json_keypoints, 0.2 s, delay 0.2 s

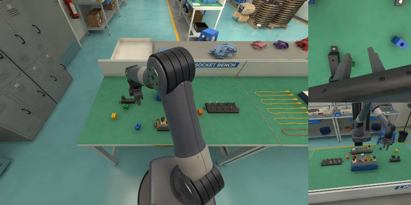R 494 256 122, -1 0 -100, -95 -31 1, 36. Base. Head 0 52. Camera 17 154 713, 62 0 -78, 0 -100 0
{"arm": {"points": [495.3, 256.5, 241.9, 521.1, 264.6, 121.6, 467.5, 247.2, 122.2]}, "base": [0.0, 0.0, 0.000], "head": [0.001, 0.900]}

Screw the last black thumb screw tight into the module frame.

{"arm": {"points": [550.8, 334.7, 234.6, 566.9, 357.4, 114.6, 532.9, 312.4, 114.7]}, "base": [0.1, 0.1, 0.000]}
